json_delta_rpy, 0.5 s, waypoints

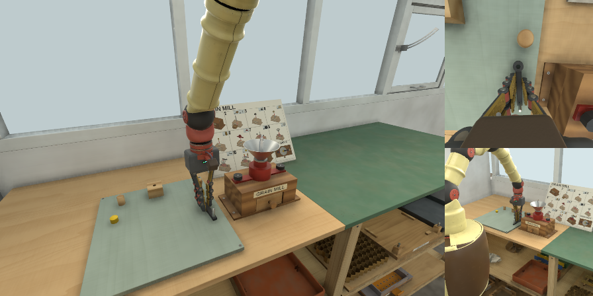R 669 -162 22, -1 0 -100, -27 -96 0, 13. Base. Camera 231 163 428, 68 -63 -38, -69 -73 -2

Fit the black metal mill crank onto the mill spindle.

{"arm": {"position": {"x": -15.6, "y": -33.2, "z": 166.2}, "rotation": {"roll": 0.4, "pitch": -0.1, "yaw": 33.2}, "grip": 0.00}}
